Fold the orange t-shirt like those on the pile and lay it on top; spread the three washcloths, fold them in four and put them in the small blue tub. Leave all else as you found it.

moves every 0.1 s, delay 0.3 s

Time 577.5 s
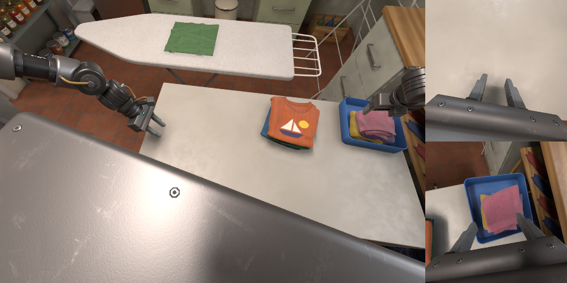C565 R650643344533591526594473478085e632572267 L445665338549586489478500402039e369563326

R511498494505499508500
hold
hold
hold
R498504490505500500503
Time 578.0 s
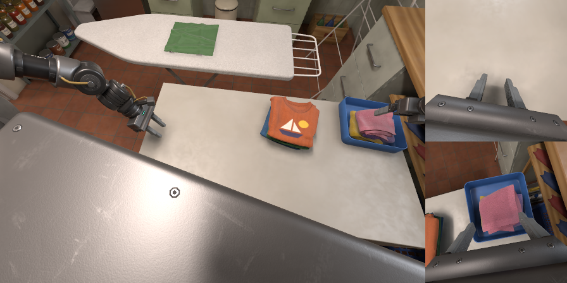C565 R657642340515591538597493478095e640572254 L445665338549586489478500402039e368563326

R496507479510499501500
R496508472512499501500
R496507473512499501500
R494508474512500501500
R493509475512500501500
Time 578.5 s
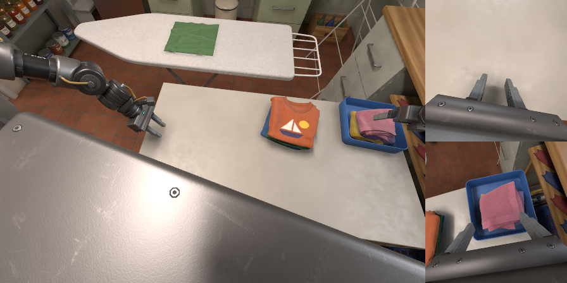C565 R656643335514588546598495479098e643575244 L445665338549586489478500402039e368563325

R494509474512500500500
R495509474511499499503
R495510473511499498500
R494510474511500498500
R494511474512500498500
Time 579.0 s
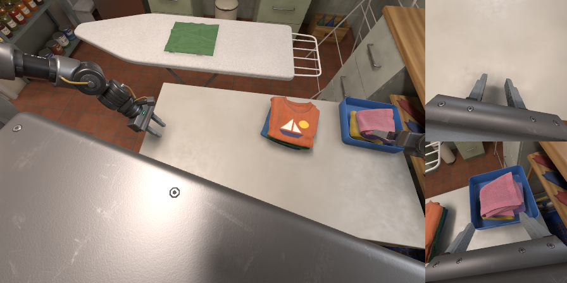C565 R654648322514576563598500478098e648579219 L445665338549586489478500402039e369563326

R495510476511500498500
R497506485507500498500
hold
R501500500501500500500
hold
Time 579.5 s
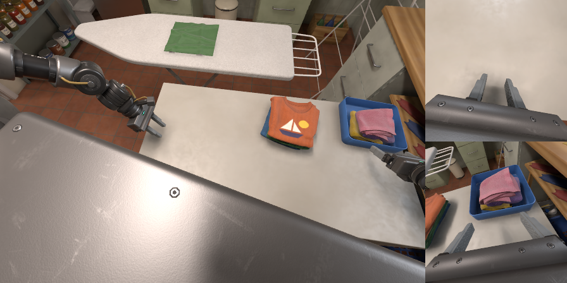C565 R651653309516563576598500479101e647579201 L445665338549586489478500402039e368563326

hold
R496491493498500500500 L497490496500500500515
R491483487495500501503 L495480493500500500529
R489478483494500501500 L493475491
R488479483494500501505 L492476491500500500531
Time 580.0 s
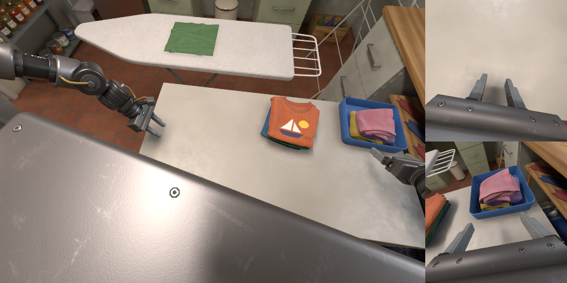C565 R650653308517562577598500479101e647579200 L445664338549586489478500402039e368563326

R489479484495500501500 L493476492
R489480485494500502500 L494476492500501500516
R490480485494500502500 L494476492
R489479484494500501504 L493475491500500500514
R489479484494499501500 L493476491
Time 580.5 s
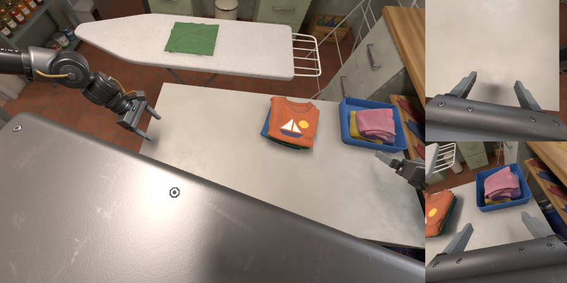C565 R645642300516569571598500478106e649569195 L442652334549586489479500402089e362558319

R490481485494500501500 L493478492
R494488490 L496486495
hold
hold
hold
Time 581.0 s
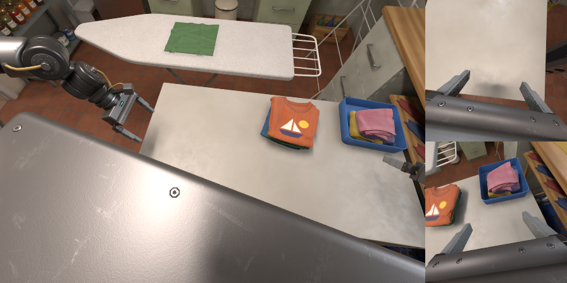C565 R640632292514576563598500478110e649560191 L438640330549586490478500402110e355554310

hold
hold
hold
hold
hold
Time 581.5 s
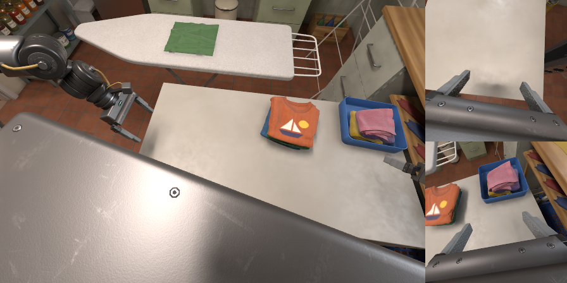C565 R639632292514576563598500478110e649560190 L438640329549586489478500402110e354554309

R500500499
hold
hold
hold
hold
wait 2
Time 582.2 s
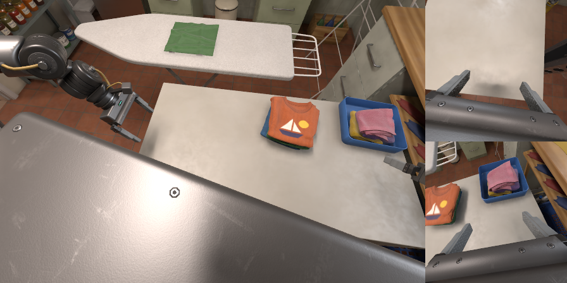C565 R639632291514576563598500478110e649560190 L438640329549586489478500402110e355554309

hold
hold
hold
hold
hold
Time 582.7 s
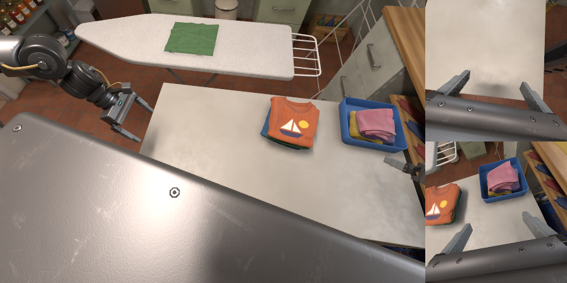C565 R639632291514576563598500478110e649560190 L438640329549586489478500402110e355554309

hold
hold
hold
hold
hold
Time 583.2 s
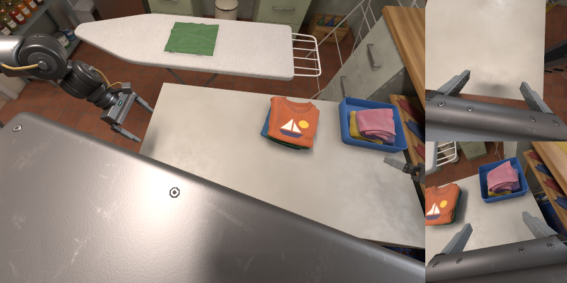C565 R639632291514576563598500478110e649560190 L438640329549586489478500402110e355554309

done
